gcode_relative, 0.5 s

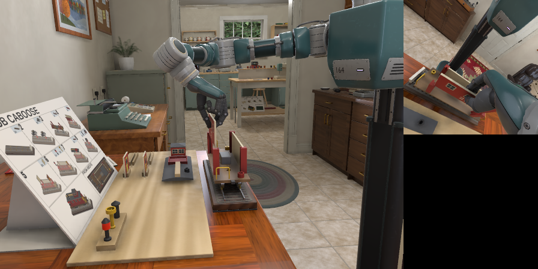R 487 -95 186, -2 3 -100, -97 26 3, 0, tips 15 39 124, 25 53 125, 6 53 124, -9 40 59, -20 38 54. Base. Camera 764 716 358, -28 -93 -23, -96 29 -3

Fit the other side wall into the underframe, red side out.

G91 G1 X1.1 Y2.1 Z-4.9 A-1.8 B0.3 C0.0 S0.2
